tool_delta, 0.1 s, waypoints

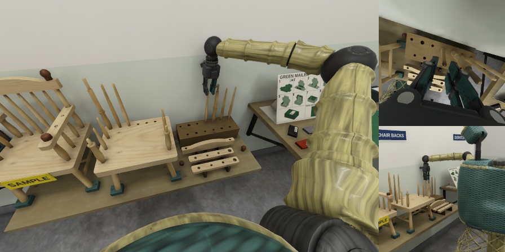R 114 422 757, 0 100 0, 97 0 25, 27. Base. Head -24 43. Camera 779, 0 68 73, 100 0 0

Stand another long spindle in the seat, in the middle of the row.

R500500524500500501500 B500500499 E500500
